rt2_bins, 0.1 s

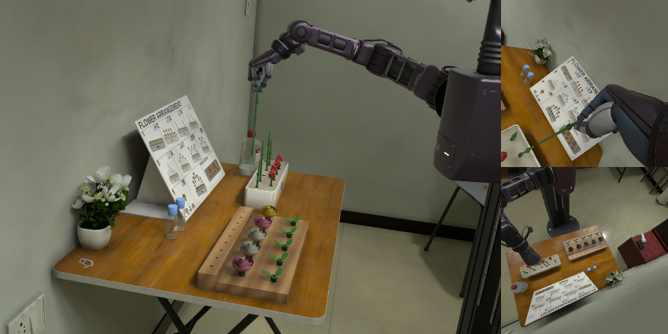R 535 -425 343, 9 2 -100, 98 16 9, 0, tips 12 30 104, 14 43 106, 6 37 57, -8 34 52, -18 33 46. Base. Camera 559 1144 616, -1 -95 -31, -100 -1 7

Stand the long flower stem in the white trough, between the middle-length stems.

0 123 120 121 128 128 128 255 128 128 128 128 128 128 128 128 128 128 128 128 128 128 128 128 128 128
